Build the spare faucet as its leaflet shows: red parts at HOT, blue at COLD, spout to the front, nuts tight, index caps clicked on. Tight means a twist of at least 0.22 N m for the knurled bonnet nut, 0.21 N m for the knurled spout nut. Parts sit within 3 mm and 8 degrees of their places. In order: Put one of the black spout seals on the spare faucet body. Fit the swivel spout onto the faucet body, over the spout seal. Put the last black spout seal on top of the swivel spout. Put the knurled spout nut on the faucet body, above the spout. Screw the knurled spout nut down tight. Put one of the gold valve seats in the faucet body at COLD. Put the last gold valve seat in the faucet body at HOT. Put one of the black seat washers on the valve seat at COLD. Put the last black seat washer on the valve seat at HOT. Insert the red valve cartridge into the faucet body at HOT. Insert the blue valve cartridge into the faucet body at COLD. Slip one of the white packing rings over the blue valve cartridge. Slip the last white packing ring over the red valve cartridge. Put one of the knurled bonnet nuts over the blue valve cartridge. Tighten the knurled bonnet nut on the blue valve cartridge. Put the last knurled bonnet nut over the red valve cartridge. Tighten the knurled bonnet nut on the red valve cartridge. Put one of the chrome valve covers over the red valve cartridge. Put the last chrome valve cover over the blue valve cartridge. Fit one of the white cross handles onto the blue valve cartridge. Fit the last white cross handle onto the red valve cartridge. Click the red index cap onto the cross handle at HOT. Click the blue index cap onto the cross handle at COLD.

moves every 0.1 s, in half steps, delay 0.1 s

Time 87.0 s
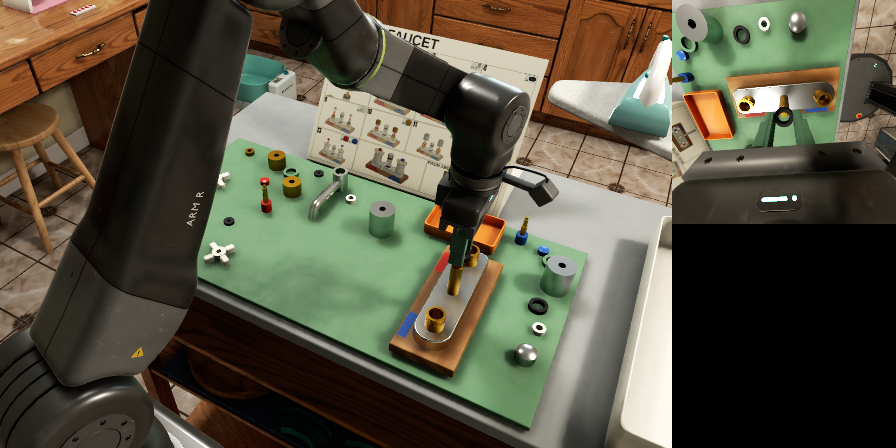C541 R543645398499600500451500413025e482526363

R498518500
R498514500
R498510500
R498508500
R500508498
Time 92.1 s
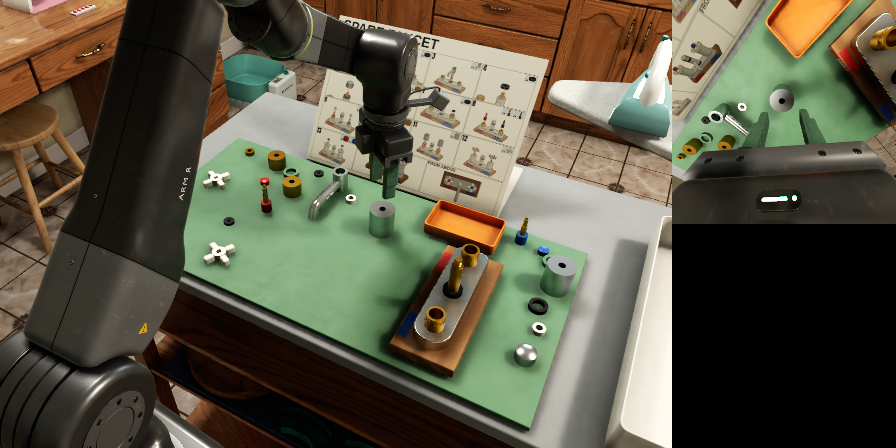C541 R517649446501600502537502407044e469535385

R463516561500462498500
R463516561500462498500
R465518562500464498500
R465520560502464498500
R465522558502462498500
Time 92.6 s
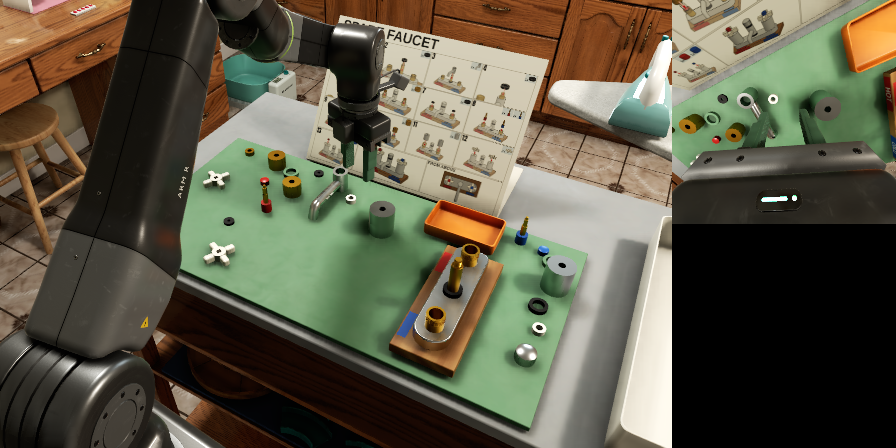C541 R507654463502600503567501426044e465542396

R470520554500462498500
R473520549500464498500
R481520534502474498500
R487518520502484498500
R495512509
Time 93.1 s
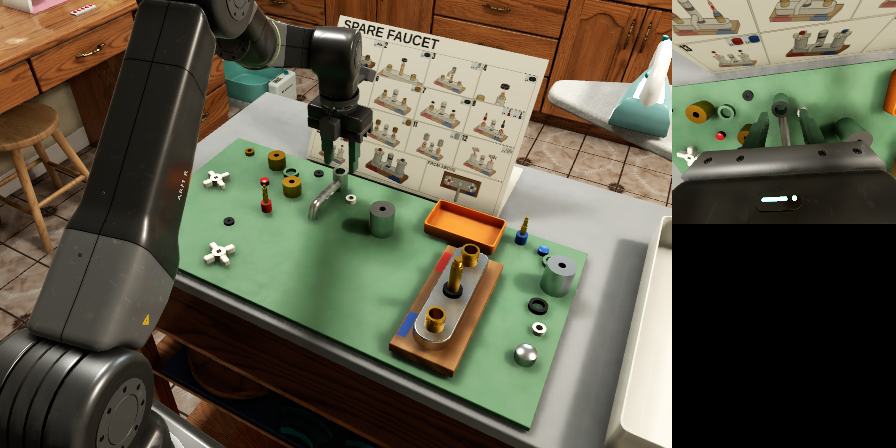C541 R500660476503600504586500449044e461551404

R498508502
hold
hold
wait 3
R503498496
hold
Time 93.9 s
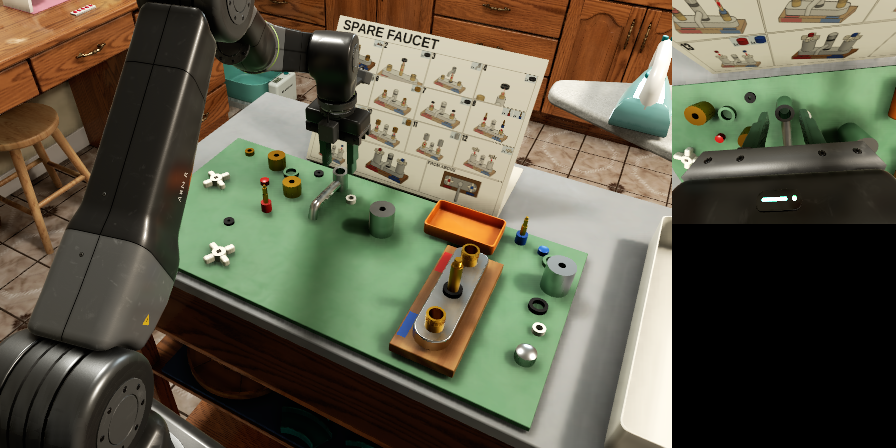C541 R500662477503600505587500450044e461553405

hold
hold
R502520498
R502540500
R502542500
R500526500
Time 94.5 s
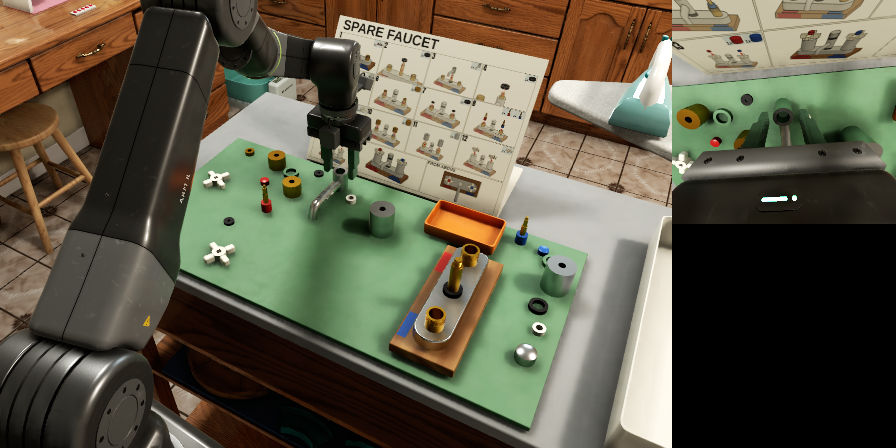C541 R501666477503600505587500450044e462555407

R500514498
R500508498
hold
hold
R500498498500500500460
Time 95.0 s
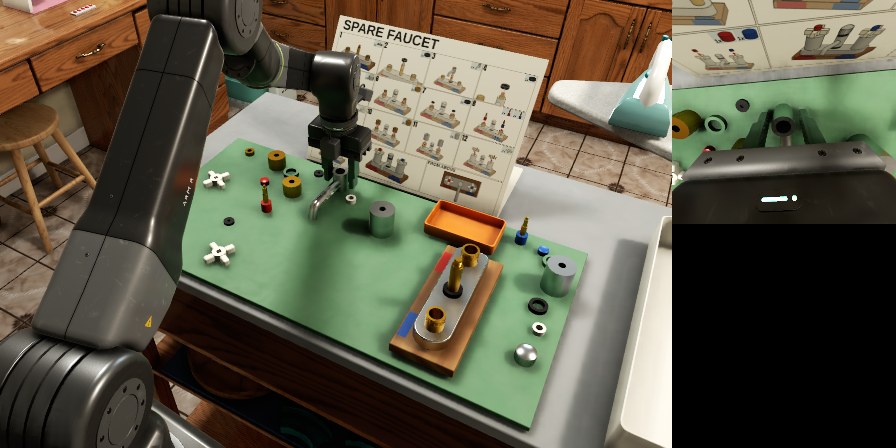C541 R501671477503600505587500450044e462558409

R500498498500500500460
R500498498500500500460
hold
hold
R501498496500500500470
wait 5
R501484496
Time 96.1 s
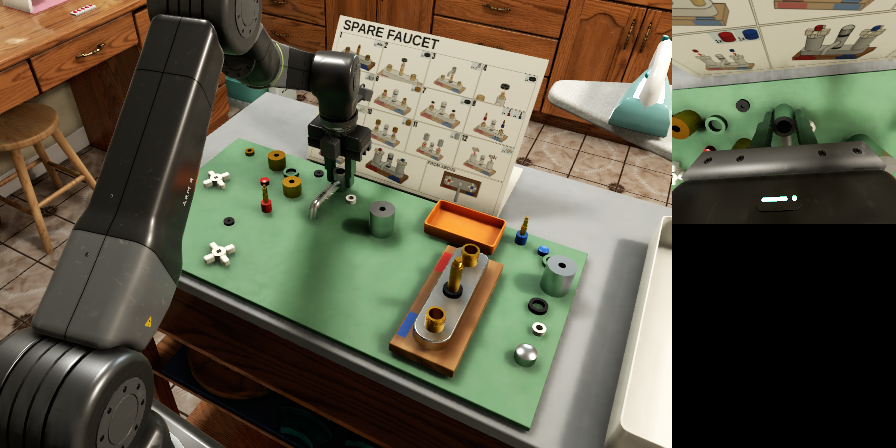C541 R501671477503600505587500450030e462558409

R501468496
R501458496
R503458494500502500500
R511456477500510502500
R525456455500520502500
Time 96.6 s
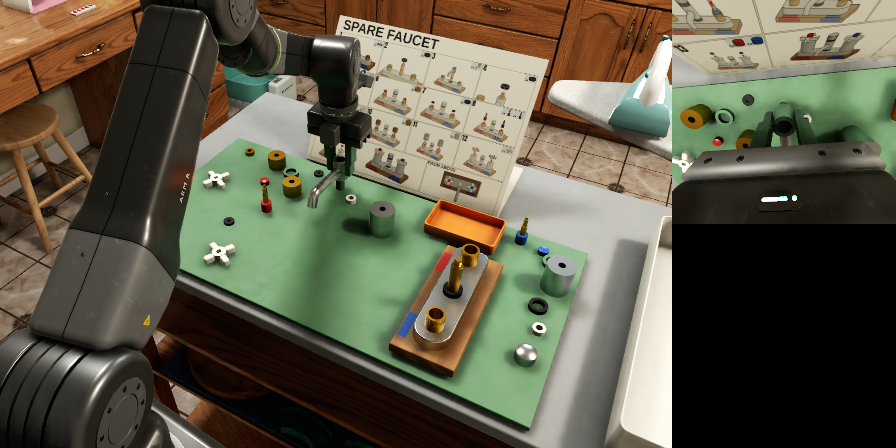C541 R501663476503600505586500449030e462554406

R531460442500530502500
R533468436500536502500
R536472434498538502500
R534474434498536502500
R534474432498536502500
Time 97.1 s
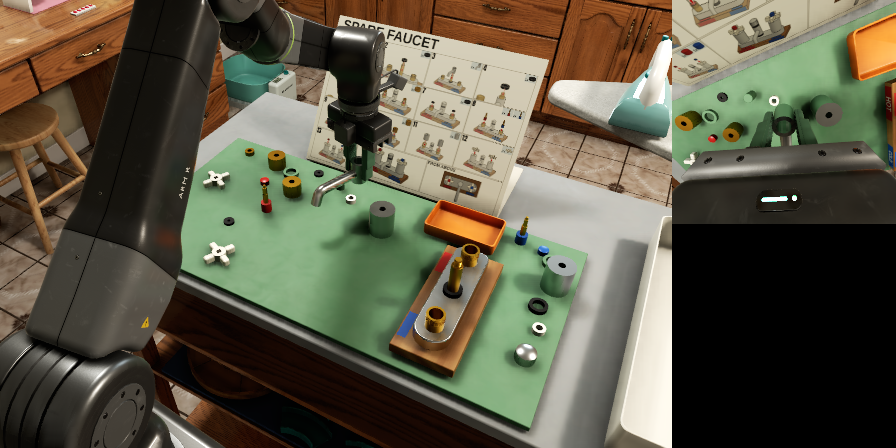C541 R510653459502600504564501424030e466541394

R536476432500538502500
R536478432500538502500
R534478432498536502500
R534478434498536502500
R536478434500536502500
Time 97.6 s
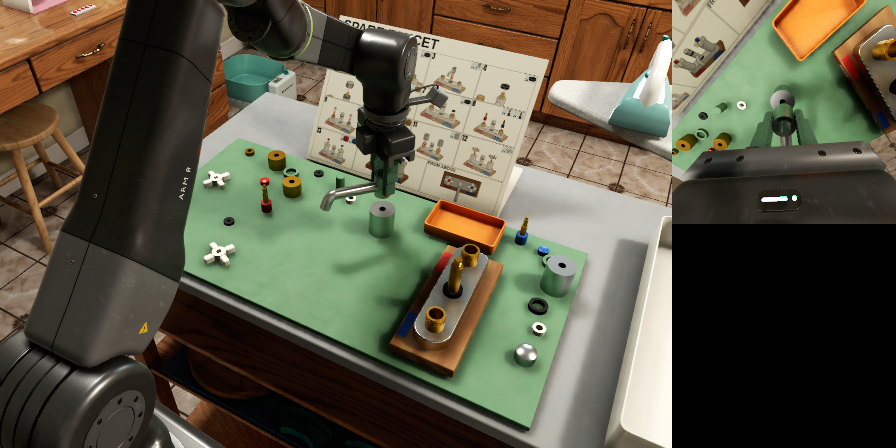C541 R519648442502600502538501407030e469535385

R536480432500536502500
R534480430498538502500
R534482432498538502500
R536482434498536500500
R536482432498536500500
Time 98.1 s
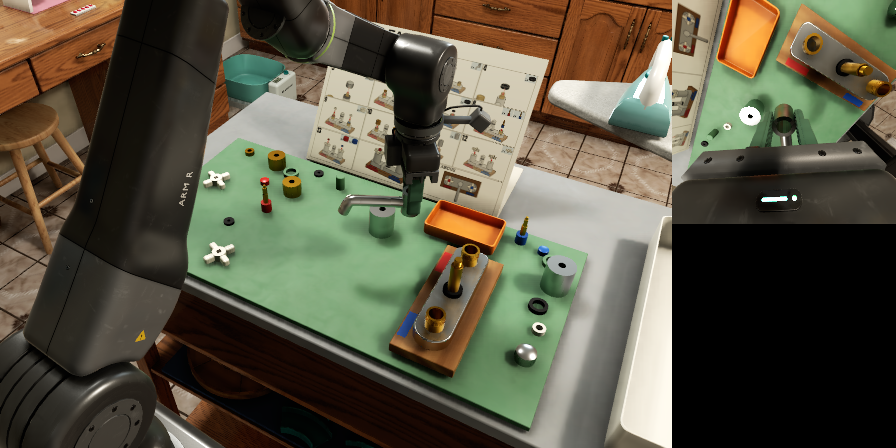C541 R529644425501600501503501400030e473529375

R534482432500536500500
R534484430500538502500
R536486432498538502500
R533490438498536500500
R528494443498534500500
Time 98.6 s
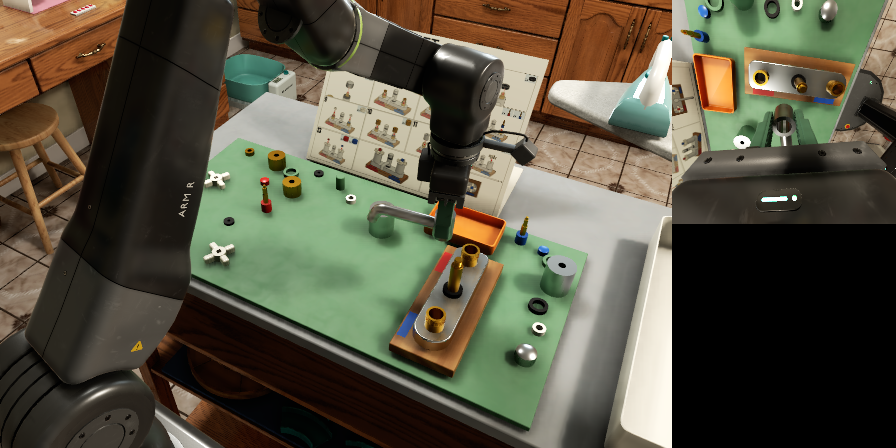C541 R539640406501600500469500405030e477525366

R521500454500526500500
R514504470500516500500
R506506485
R501504496
R498502500500500500500
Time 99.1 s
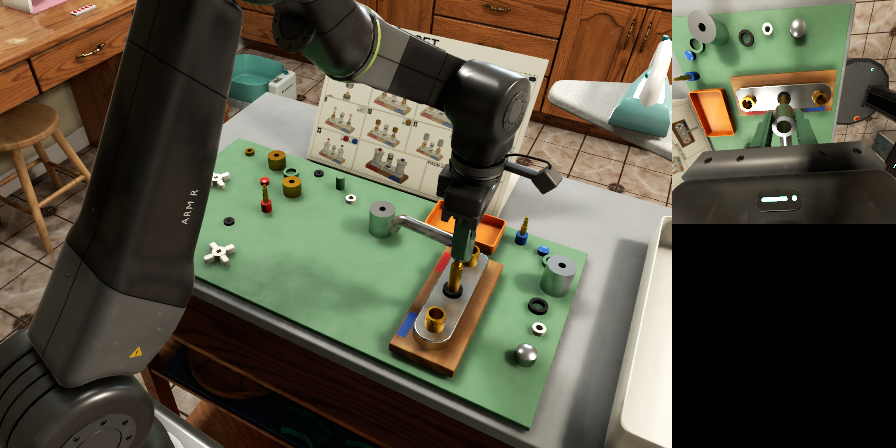C541 R543641398501600499453500412030e480525362

hold
R496500499
hold
hold
R498498498
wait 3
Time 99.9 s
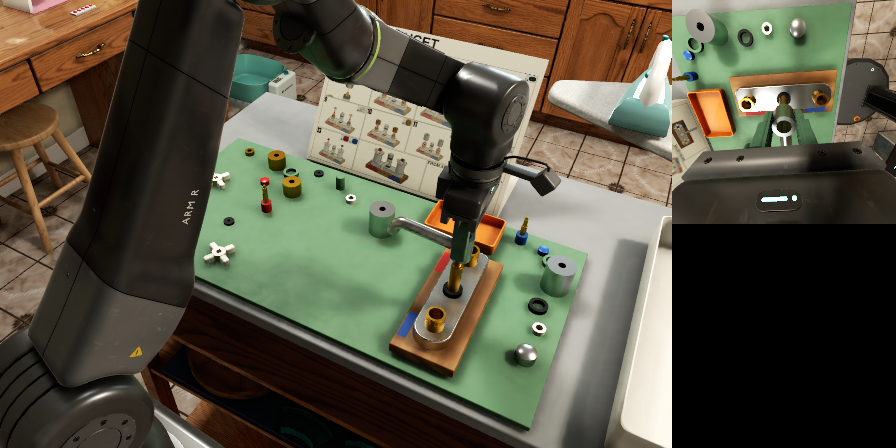C541 R543642398501600499453500412030e480525362

hold
R498498500
R496498501
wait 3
R498506500
R498514500
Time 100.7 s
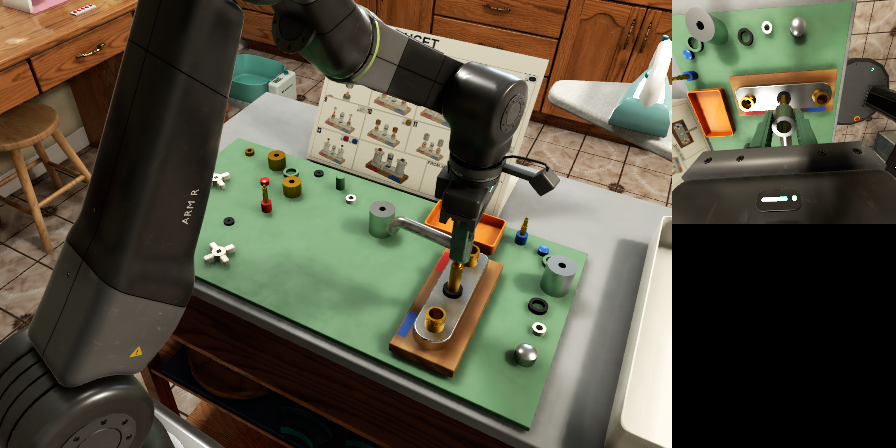C541 R543642398501600499453500412030e480525362

R496516499
R496514497
R498510498502502500500
R500508500
R498506500
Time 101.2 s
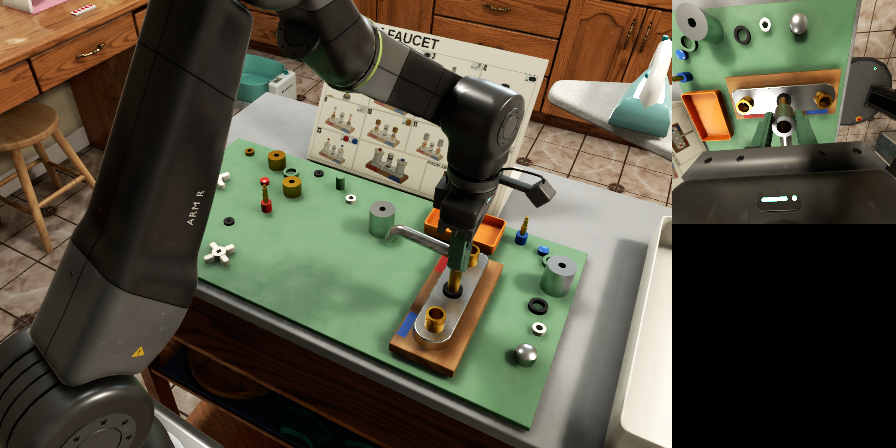C541 R543646398501600500452500412030e481527363

R498504500
R498502500
hold
hold
hold
R498508498
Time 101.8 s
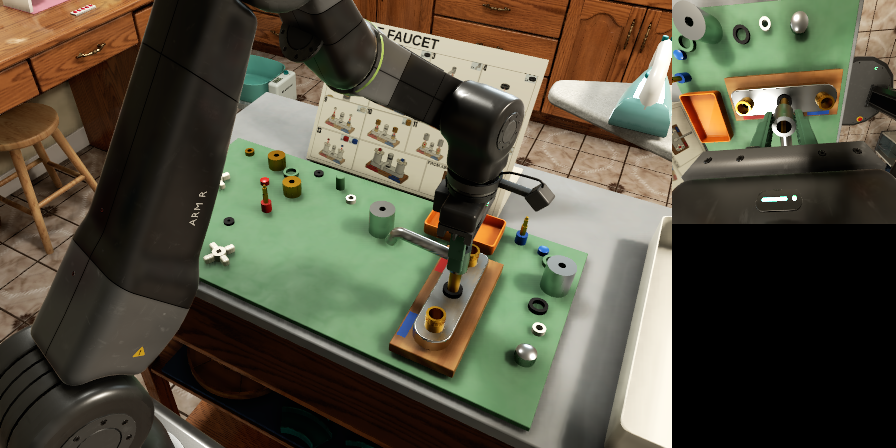C541 R543648398501600500452500412030e482527364

R498518498
R498530498
R496534499
R496534499
R498526500
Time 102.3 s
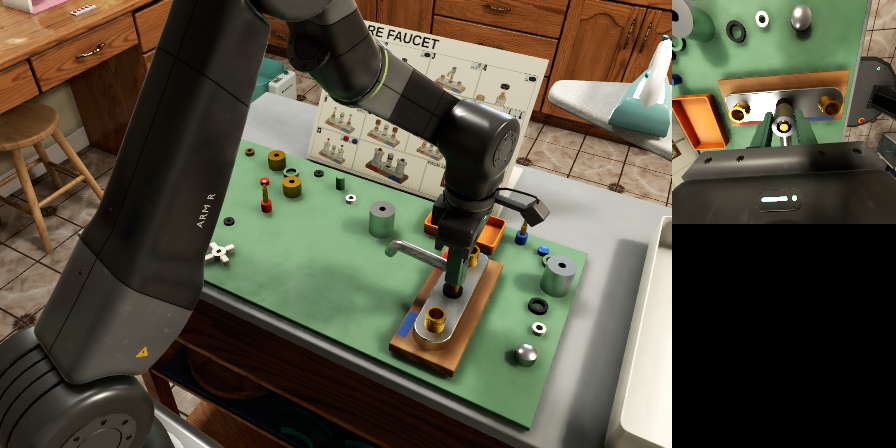C541 R543655398501600500452500412030e485530366

R498516498
R498510498
hold
hold
hold
R498500500500500500510
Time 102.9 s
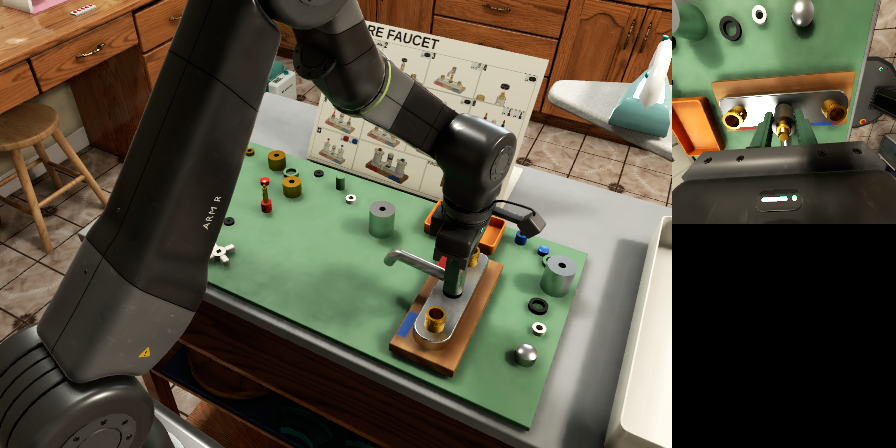C541 R543659398501600500452500412030e487532368

hold
hold
hold
hold
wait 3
R498474500
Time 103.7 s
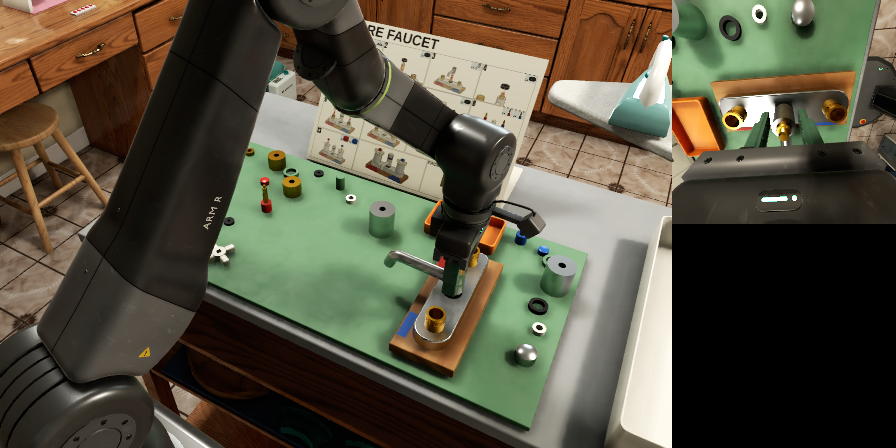C541 R543659398501600500452500412040e487532369

R500450498
R504428499
R516424498500498500504
R546452501500490500500
R577490501500480500500
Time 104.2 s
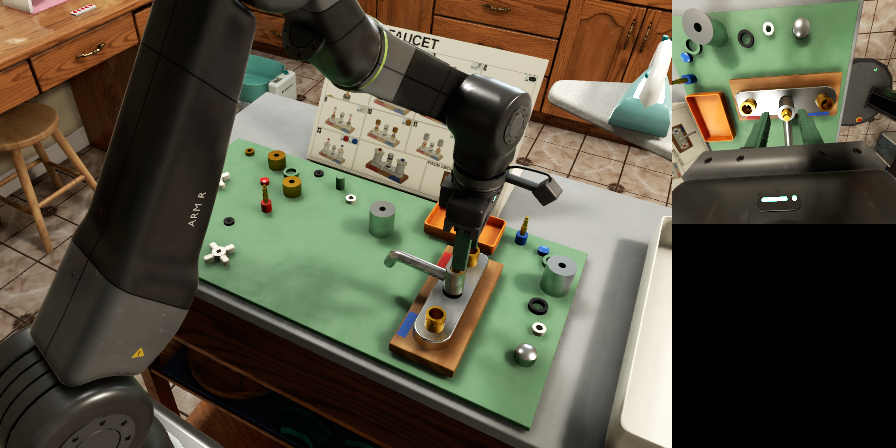C541 R546644398501600500454501411040e482527363

R589524501498472502500
R585540500500468502500
R579552499500468500500
R573558500500466498500
R561566501500466500500
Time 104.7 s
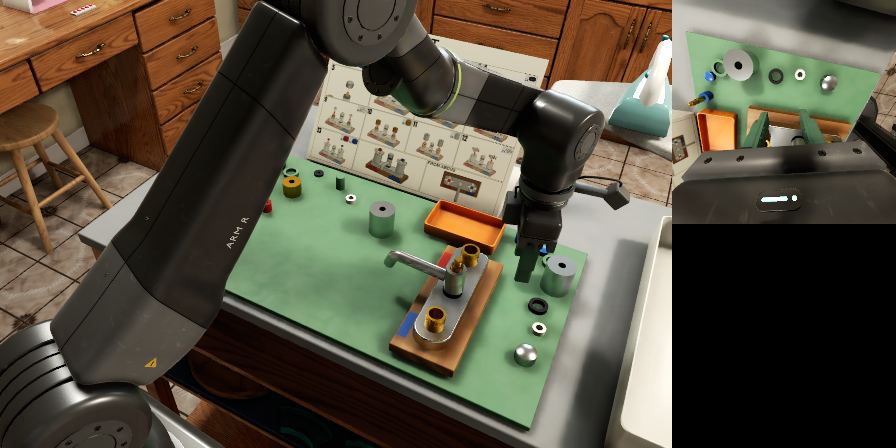C541 R569653398500600499479499402044e498539367

R546568501502468500500
R529560498502478498500
R512546500500486498500
R502528500
R498512500
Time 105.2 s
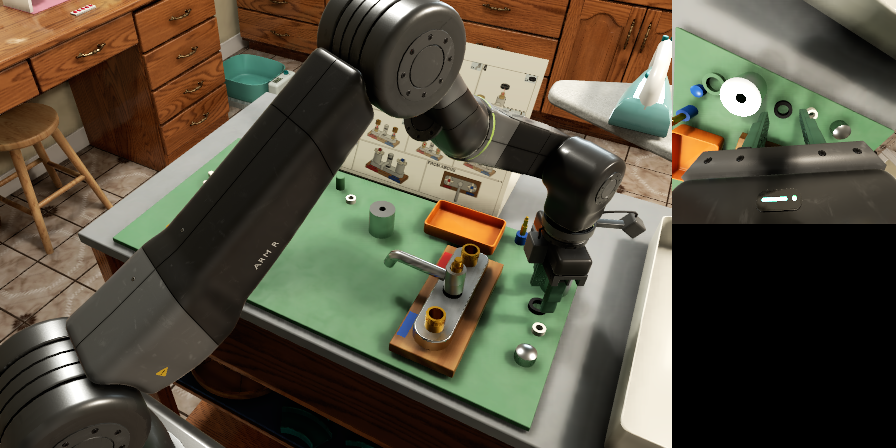C541 R578669399500600500501500400044e509553371

R498502500
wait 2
R496498499
hold
R498502500
R498508500
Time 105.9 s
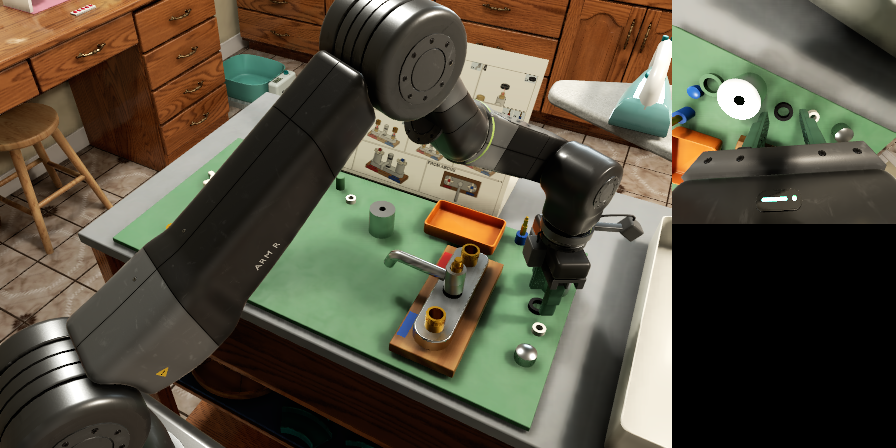C541 R578670399500600500501500400044e510554372

R498514500
R496518499
R496514499
R498508500
hold
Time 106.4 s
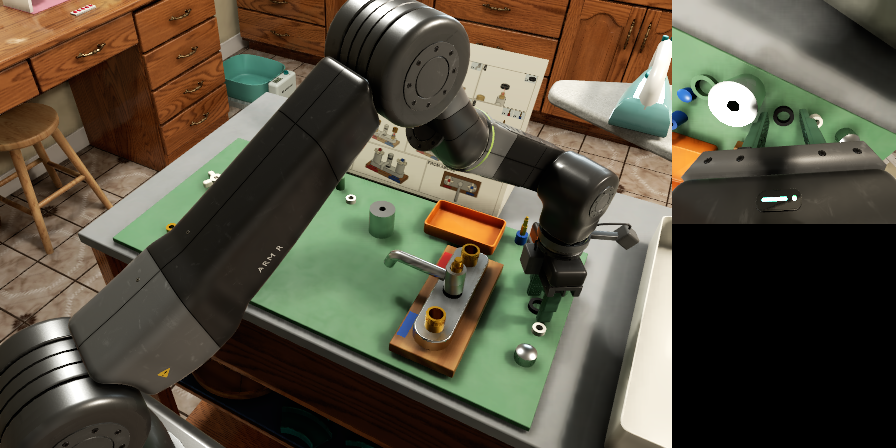C541 R578674399500600500501500400044e511556372

hold
R498498500500500500481
hold
hold
hold
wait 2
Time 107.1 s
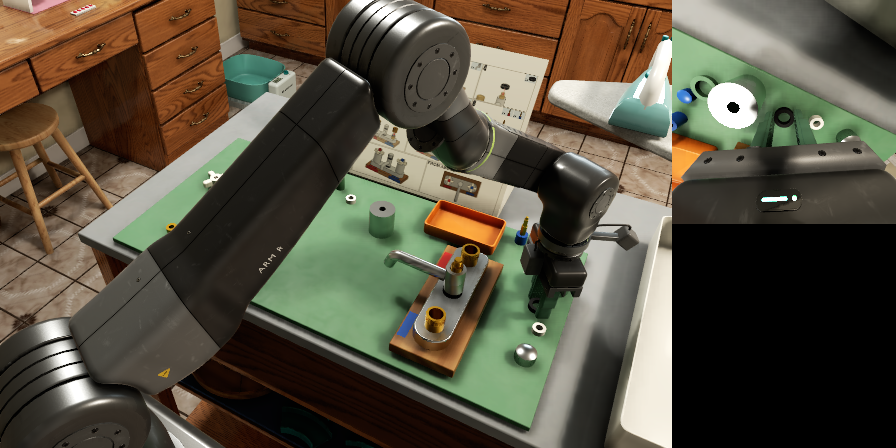C541 R578674399500600500501500400026e511557373

hold
hold
R486478498500508500500
R474456498500516500500
R460438498500522500500
R446430498500526500500
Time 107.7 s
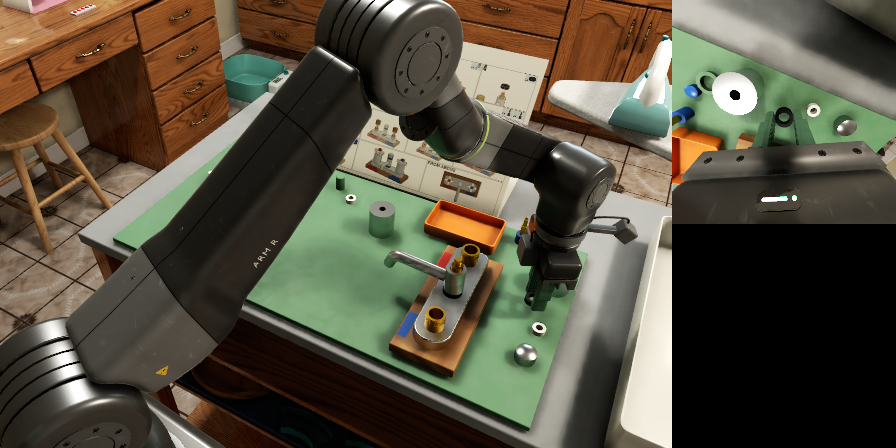C541 R575668399500600500493500400026e509553372

R437426499500528500500
R432428498500528500500
R430432498500528500500
R428434498500528500500
R426440497500528502500
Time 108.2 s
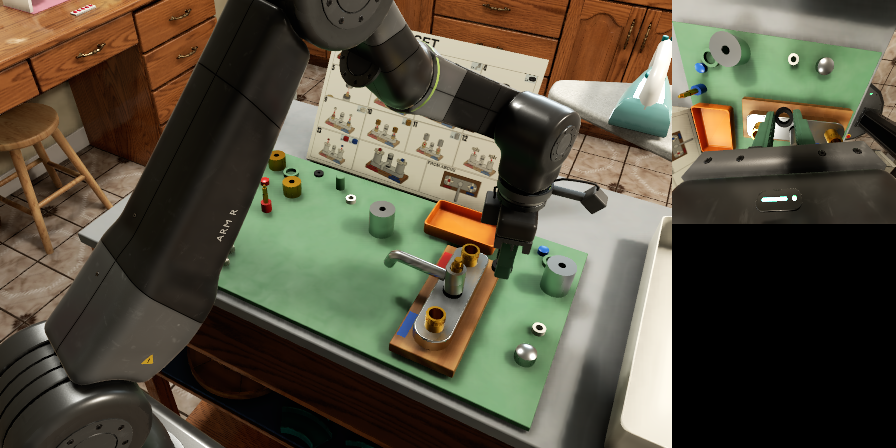C541 R558650398500600500468500405026e493535367

R428452498500526502500
R442478498500518500500
R460502498500510500500
R480510499500506502500
R494508499
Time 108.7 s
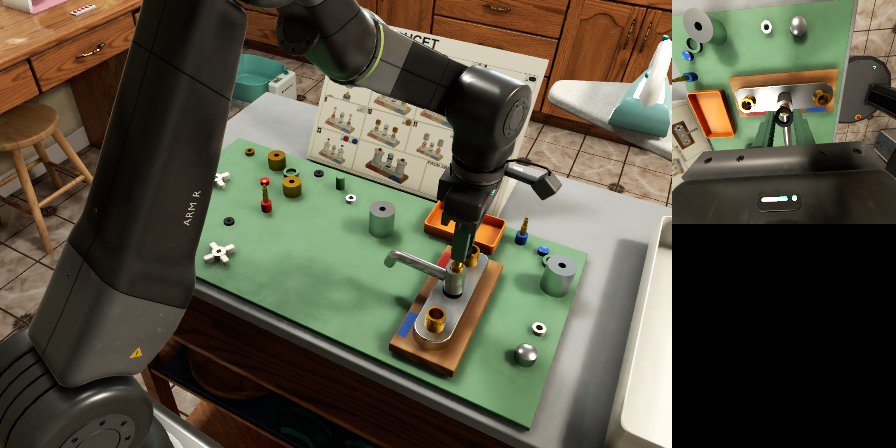C541 R543643398500600500452500413026e481526362

hold
hold
R498500498
hold
hold
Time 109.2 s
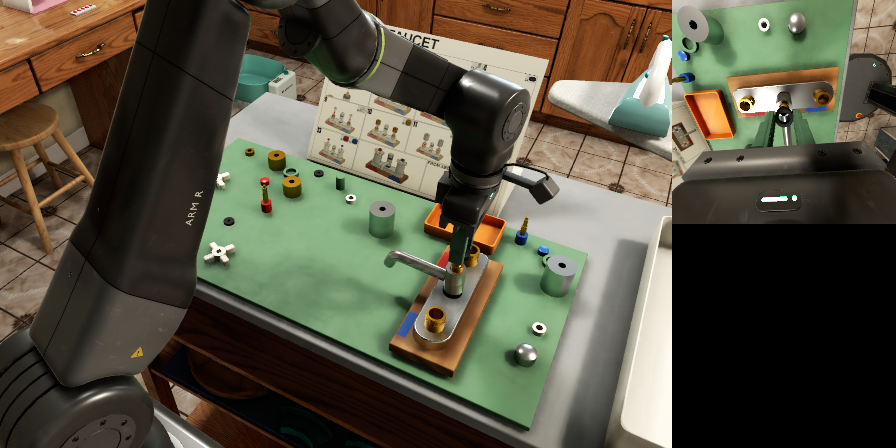C541 R543644398499600500451500413026e481526363

R498498500
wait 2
R498506500
R498514500
R498518498
R498518498
R498516498
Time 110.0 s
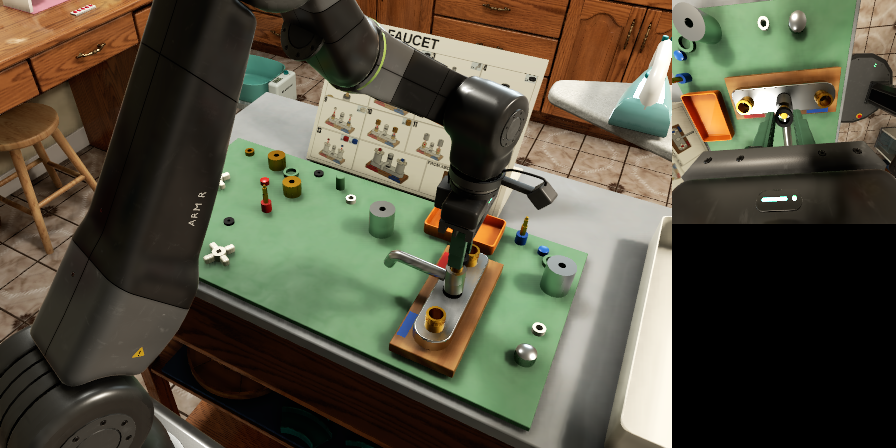C541 R543647398499600500451500413026e482527364

R498512500
R498508500
R498506500500500498497
R498506500
R498504500
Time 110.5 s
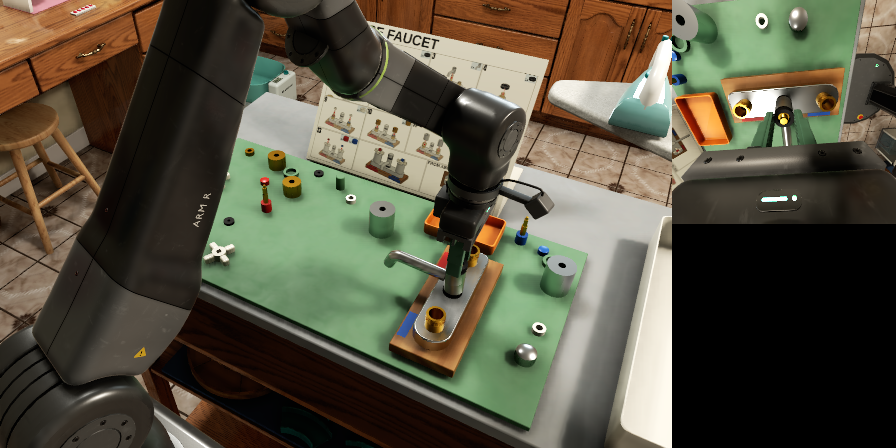C541 R543650398500600500451500413028e483528365

R498502498500500500505
hold
hold
R498498500
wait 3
R498498500500500500511
hold
hold
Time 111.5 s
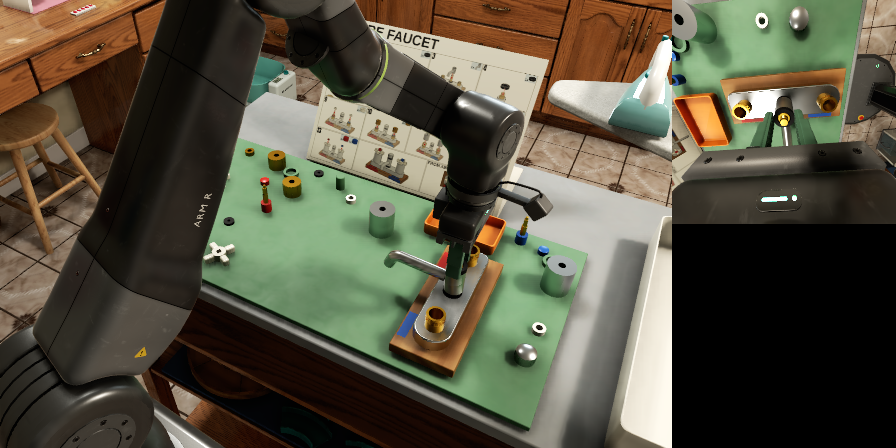C541 R543651398500600500451500413029e484529365

hold
hold
hold
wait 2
R501472496
R508452489500498500504
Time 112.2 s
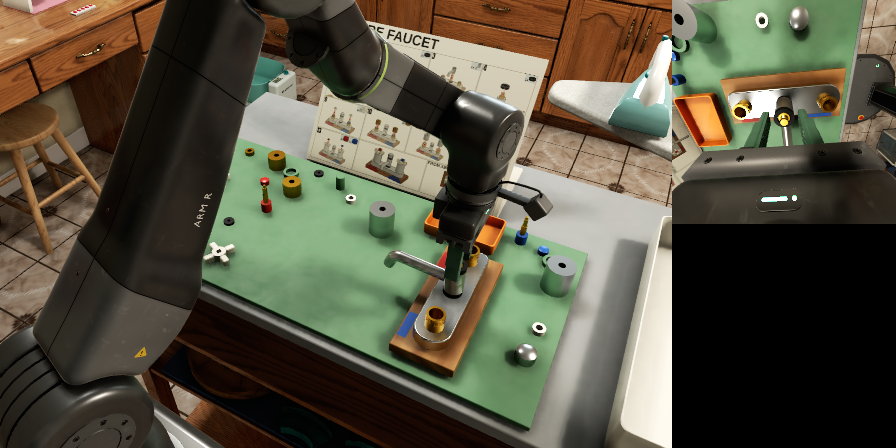C541 R543649398500600500451500413040e483528365

R533472464500488500500
R559510440500480500500
R569540431500472500500
R566554435500466500500
R559564440500464500500
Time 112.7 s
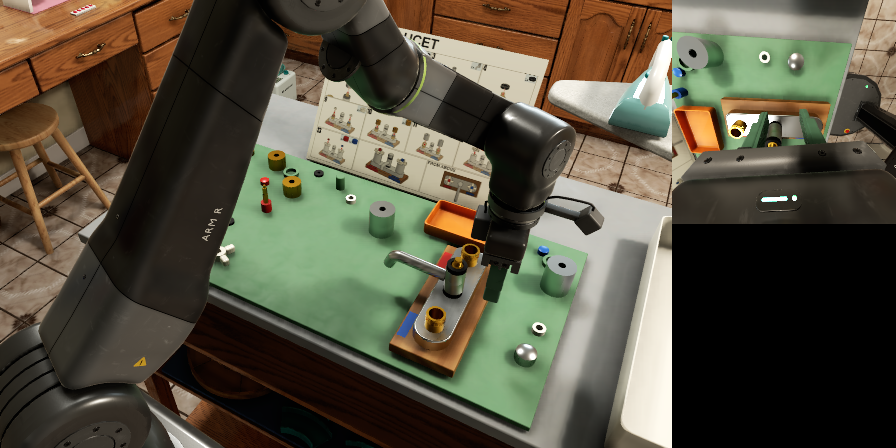C541 R555651386499600500467500406044e489530360

R552568445500466498500
R538560459500474498500
R524546473500484498500
R510528487
R501512496
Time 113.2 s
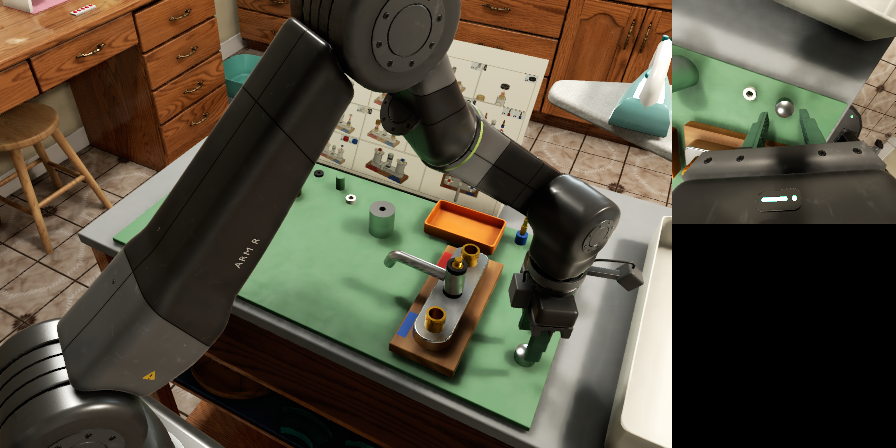C541 R567666375500600500490500401044e504540359

hold
hold
hold
R498510500
R498522500
R498526500
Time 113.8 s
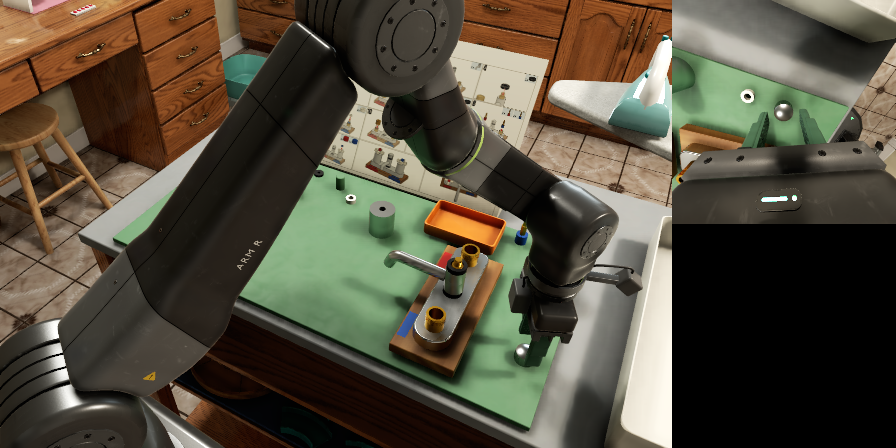C541 R567668374500600500490500401044e506541359

R498522500
R496514499
R498508500
hold
hold
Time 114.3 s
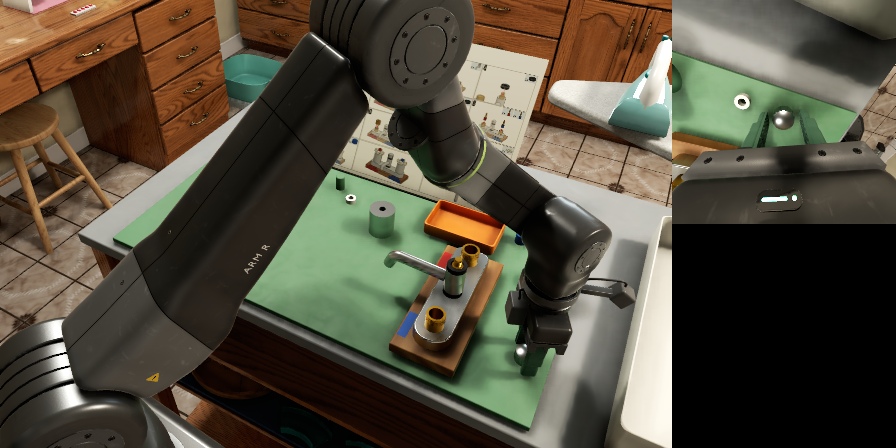C541 R567674375500600500490500401044e508545361

R498498500500500500460
R498498500500500500460
R498498500500500500460
hold
R496498499500500500470
hold
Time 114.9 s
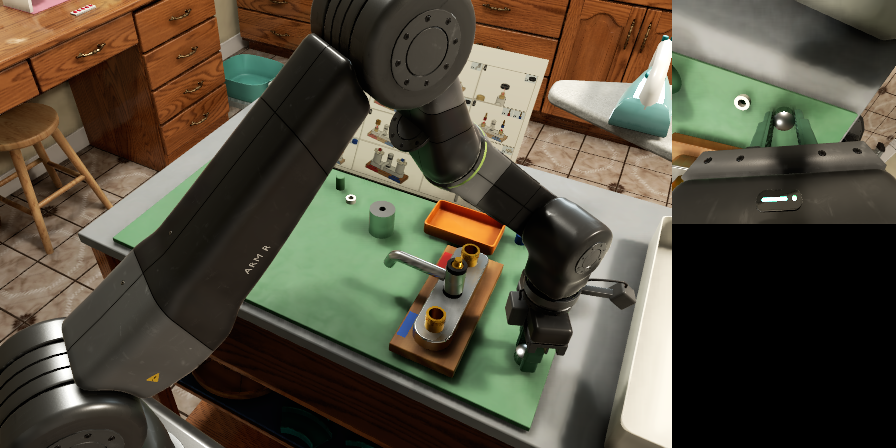C541 R567674375500600500490500401029e508545361

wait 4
R496474501500490500500
R493450505500482500500
R484428514500476500500
R475418523500472500500
R463416533500472500500
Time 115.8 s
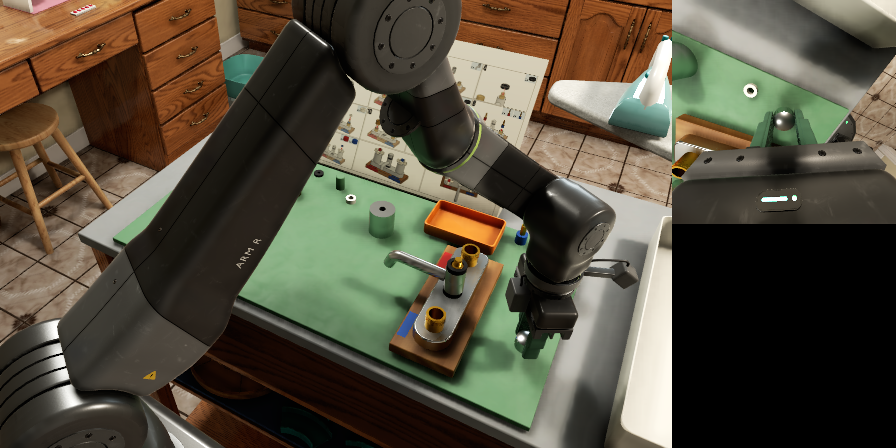C541 R565663377500600500504500400029e500537359

R454424540500472500500
R446434549498470500500
R444442555500470500500
R439454556500472502500
R440468554500472502500
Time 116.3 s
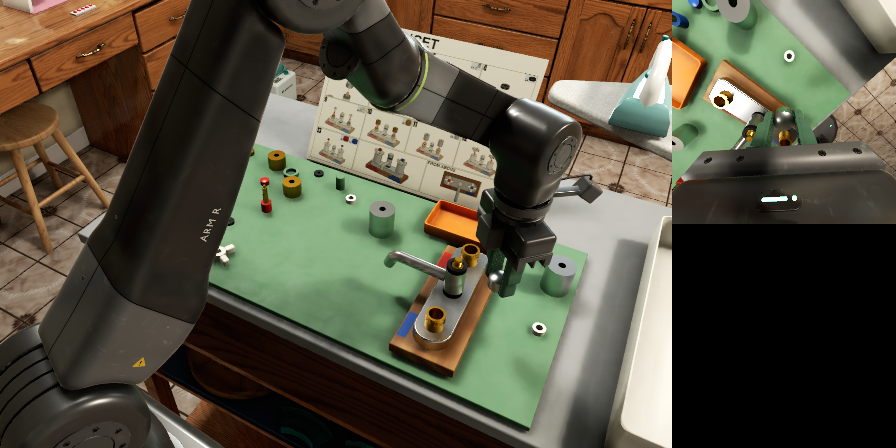C541 R553646388500600500528500404029e488528359

R451488545500480500500
R465502531500480500500
R482506514502448500500
R493502503502412500500
R500498498500396500500
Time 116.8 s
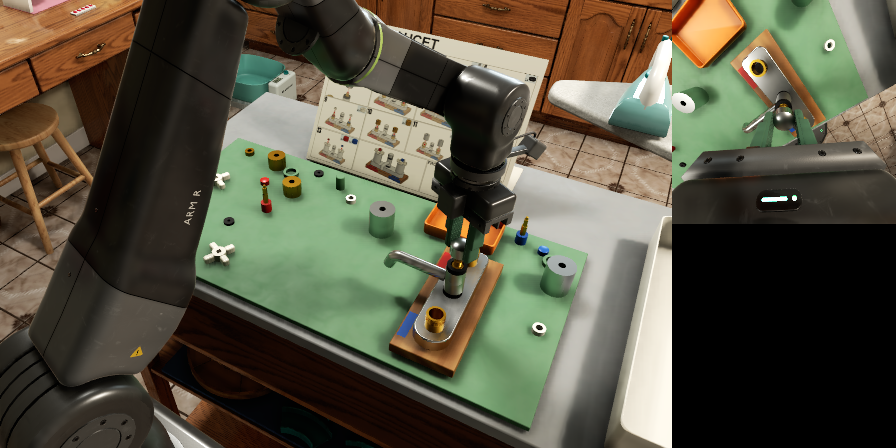C541 R543643398500600500556500417029e481526362

R500498500500400500500
R498502500500436500500
hold
R498502500
R498502500500500500500
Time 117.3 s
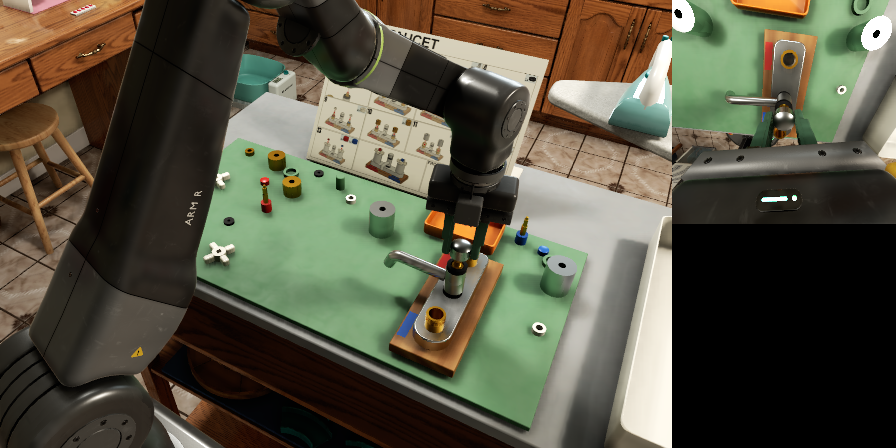C541 R543644398500600500595500470029e481526363

hold
hold
hold
R498502498
R498508498
R498508498
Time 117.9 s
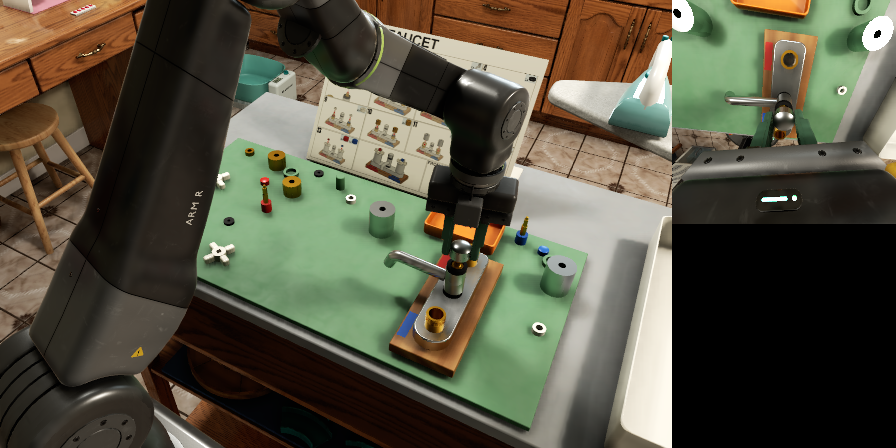C541 R543644398500600500595500470029e481526363

R498504500
R498504500
R498504500
R498504498
R498504498
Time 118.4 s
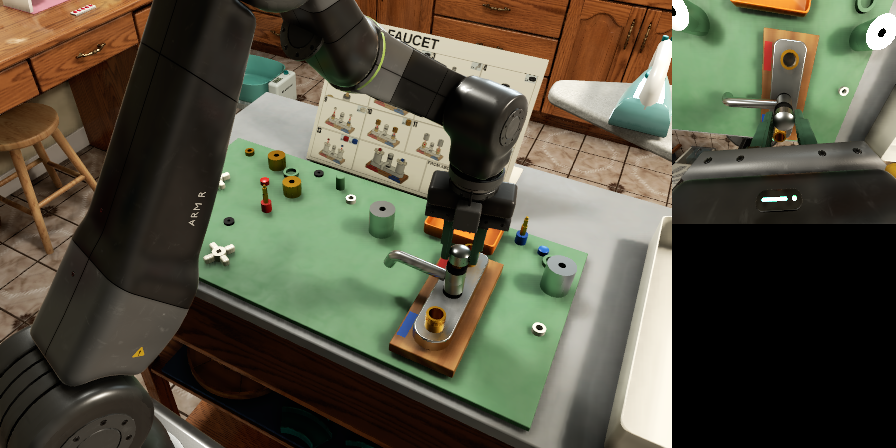C541 R543646398500600500595500470029e482527364

hold
R498502500
hold
hold
R498500500500542500500
R498500500500582500500
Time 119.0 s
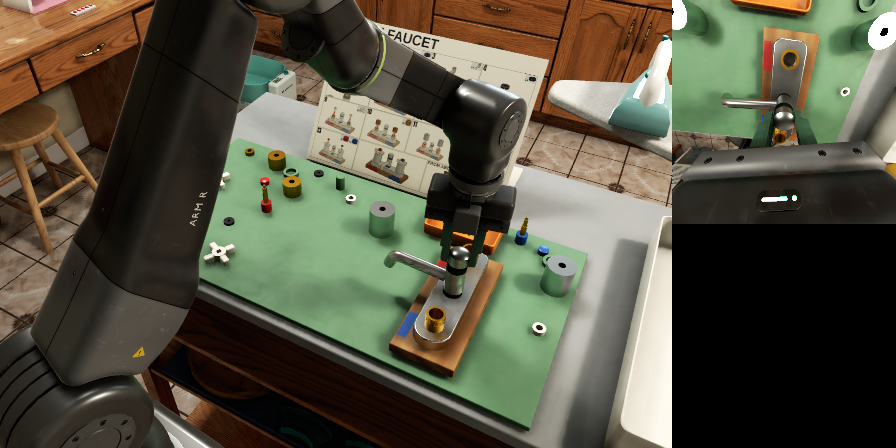C541 R543647398500600500595500470029e482527364

R498500500500598500500
R498500500500600500500
R498500500500600498500
R498500500500600498500
R498500500500600500500
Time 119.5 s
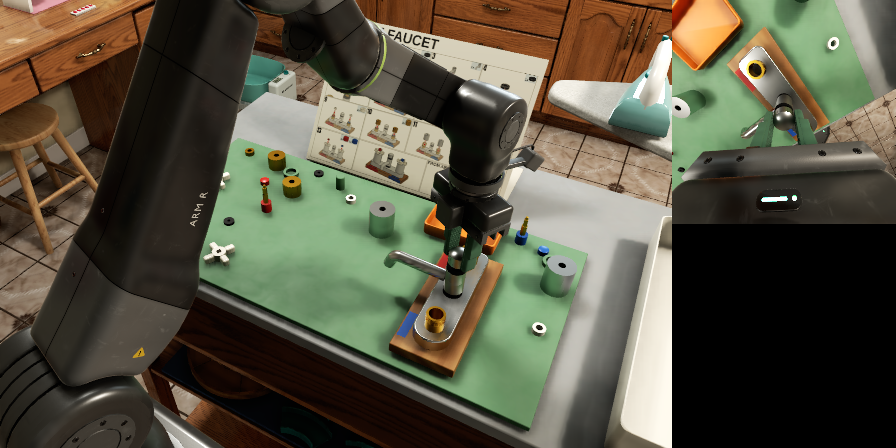C541 R543647398500600500539500408029e482527364

R498500500500600500500
R498500500500600500500
R498500500500600500500
R498500500500600500500
R498500500500600500500
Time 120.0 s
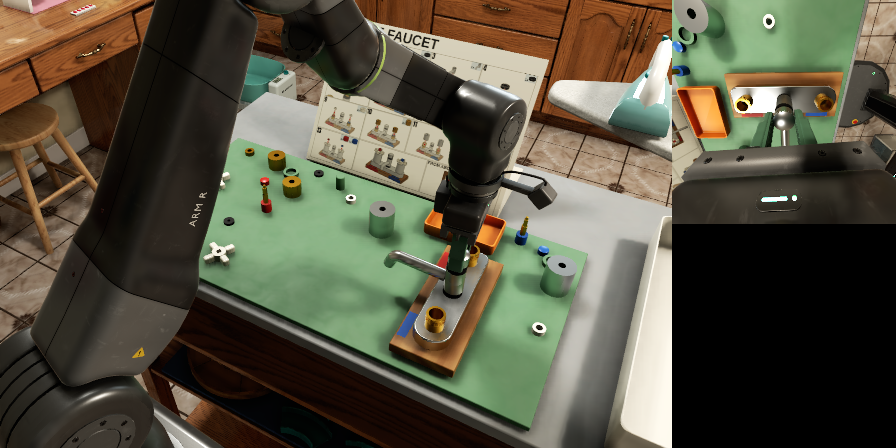C541 R543647398500600500442500419029e482527364

R498500500500600500500
R498500500500600500500
R498500500500600500500
R498500502500600500500
R498500502500602500500
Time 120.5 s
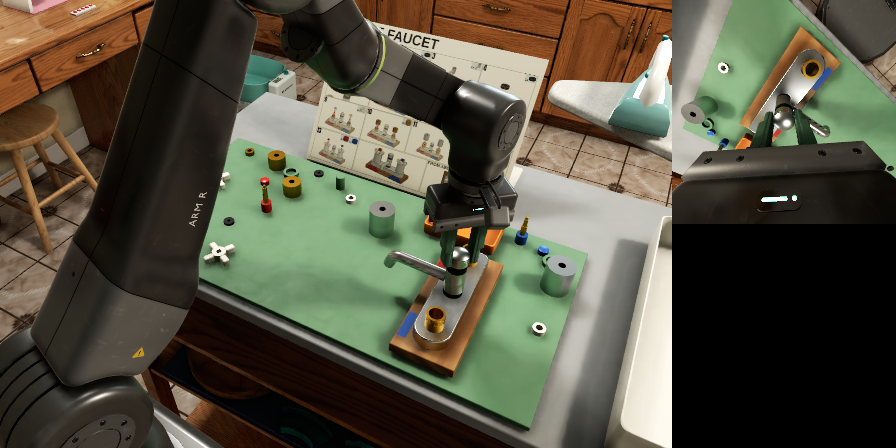C541 R543647398500600500401500490029e482527364

R498500502500594500510
R498500500500558500509
R500500500500520500500
hold
R498498500500500500500
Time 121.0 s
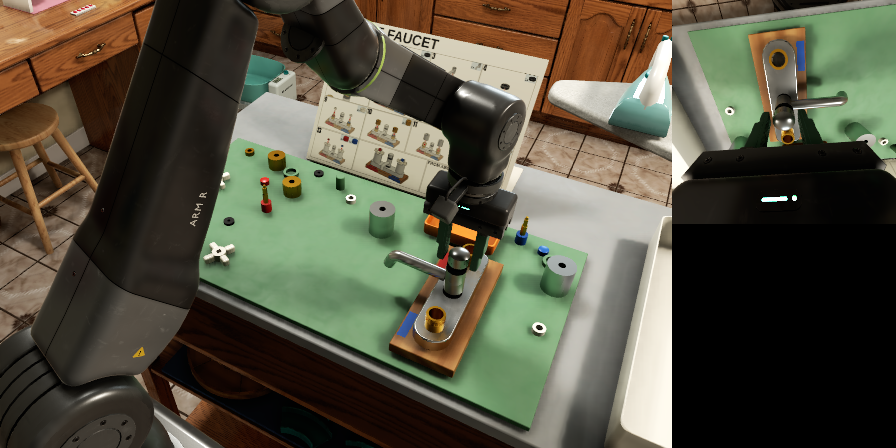C541 R543648398500600500414500551039e482527364

hold
hold
hold
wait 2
R498498498500454500500
R498498498500410500500
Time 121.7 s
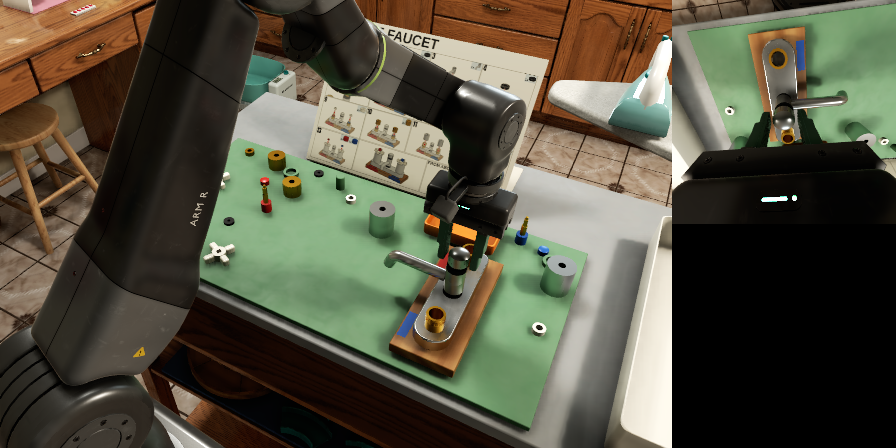C541 R543648399500600500412500548038e482527364

R498498500502392500500
R498500500502390500500
R498498498500390500500
R498498498500392500500
R498498500500392500500
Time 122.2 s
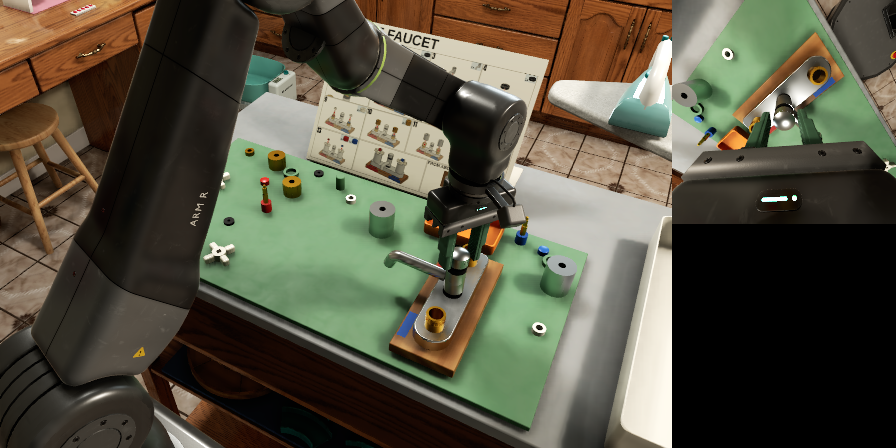C541 R543648398500600500413500451038e482527364

R498500500500390500500
R498498500500390500500
R498498498500392500500
R498498498500392500500
R498498498500390500500
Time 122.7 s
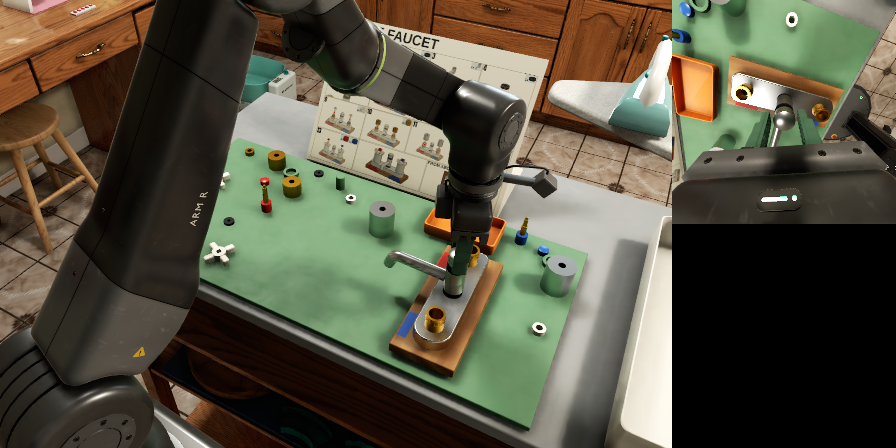C541 R543648398500600500496500400038e482527364

R498498500500390500500
R498498500500390500500
R498498500500390500500
R498498498500392500500
R498498498500392500500
